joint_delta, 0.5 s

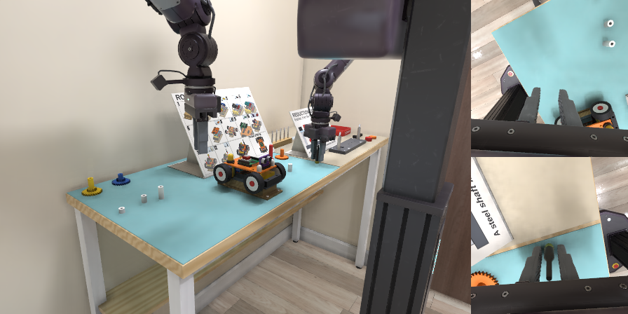R joints 73 78 -127 111 -39 -20 38, 274 -365 25, 0 0 -100, -97 22 0, 23. L joints 95 63 -118 136 -71 -16 40, 294 222 181, 0 0 -100, 87 -50 0, 27. Torso joints 854. Base. Camera -200 694 364, 61 -74 -29, -77 -64 1

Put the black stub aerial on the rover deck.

R505507503506492500499477 B500500500
